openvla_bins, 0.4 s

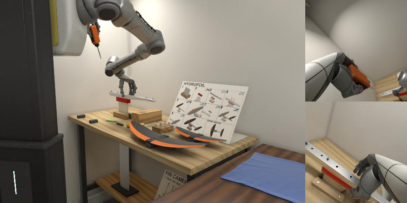R -172 -49 1580, 0 98 19, 73 -13 67, 47, tips 13 19 134, 25 82 135, 6 82 136, -11 83 131. L -366 -423 1486, 15 84 52, -54 51 -67, 36, tips 14 -23 134, 25 -74 135, 7 -75 135, -11 -68 131. Base. Camera 391, 0 -99 -17

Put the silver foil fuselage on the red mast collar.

141 102 108 128 128 128 117 128 128 128 128 128 128 128 128 128 128 128 128 128 128 128 128 128 128 52 128 128 128 128 128 128 128 128 128 128 128 128 128 128 128
